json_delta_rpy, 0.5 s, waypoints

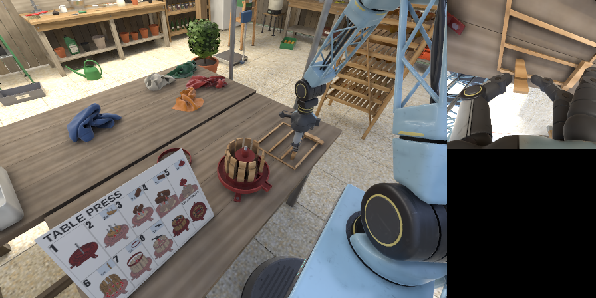R 406 -399 104, -8 -7 -99, 19 -98 5, 38, tips 0 -31 176, 30 122 160, 0 29 178, -30 124 157. Camera 219 372 744, 46 -55 -70, -76 -65 2

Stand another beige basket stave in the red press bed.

{"arm": {"position": {"x": -2.8, "y": 1.6, "z": 11.6}, "rotation": {"roll": -1.5, "pitch": -3.4, "yaw": 46.6}, "thumb": {"thumb_x": 0.0, "thumb_y": 0.4, "thumb_z": -0.1}, "index": {"index_x": 0.0, "index_y": 3.2, "index_z": -3.1}, "middle": {"middle_x": 0.0, "middle_y": 0.1, "middle_z": -0.1}, "ring": {"ring_x": 0.0, "ring_y": 0.3, "ring_z": -0.3}}}
